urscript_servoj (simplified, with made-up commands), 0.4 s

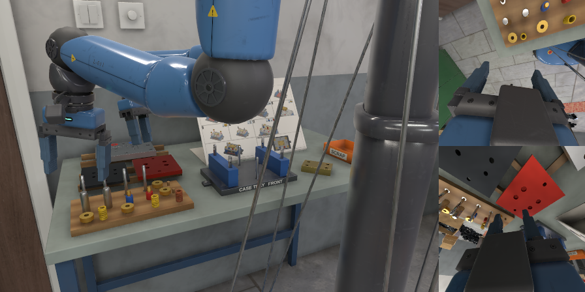R joints -3 21 67 8 -102 2, 507 -158 124, -24 13 -96, 2 -99 -13, 45. L joints -12 -4 107 -4 -97 -61, 431 158 162, 12 4 -99, -95 -30 -13, 94. Torso joints 845. Base. Camera -25 558 384, 35 -88 -31, -93 -36 -1
right: servoj([-0.0586, 0.3681, 1.1772, 0.1449, -1.7834, 0.0348])
right: rq_move(134)
left: servoj([-0.2066, -0.0657, 1.8745, -0.0634, -1.6959, -1.0693])
left: rq_move(0)
set_torso([0.845])
set_base([0.000, 0.000, 0.0000])

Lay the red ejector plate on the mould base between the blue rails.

right: servoj([-0.0018, 0.3665, 1.1763, 0.1271, -1.7423, -0.3010])
right: rq_move(129)
left: servoj([-0.3960, -0.0216, 1.7903, -0.0644, -1.6211, -1.1599])
left: rq_move(130)
